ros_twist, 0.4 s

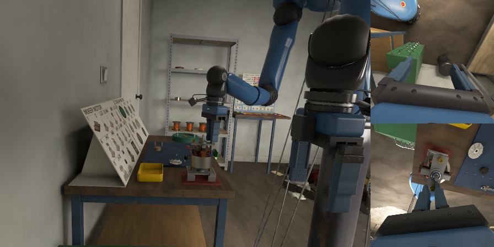R 419 16 162, 0 0 -100, 41 -91 0, 17. L 346 510 201, 0 0 -100, 0 100 0, 94. Base. Camera 589 848 350, -8 -98 -16, -100 7 6

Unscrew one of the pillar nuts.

right_twist: {linear: {x: 0.000, y: 0.000, z: 0.000}, angular: {x: 0.00, y: 0.00, z: -0.79}}
right_gripper: {position: 0.016}
left_twist: {linear: {x: 0.000, y: 0.000, z: 0.000}, angular: {x: 0.00, y: 0.00, z: 0.00}}
left_gripper: {position: 0.094}
cmd_vel: {linear: {x: 0.000, y: 0.000}, angular: {z: 0.000}}
